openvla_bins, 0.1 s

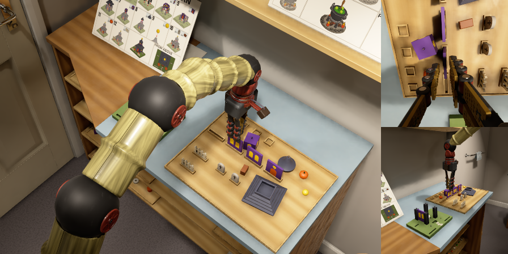R 144 15 1501, 1 59 80, -66 60 -44, 18. Base. Camera 1305, 0 -61 -80

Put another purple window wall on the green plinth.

126 128 129 128 128 128 35 128 128 128
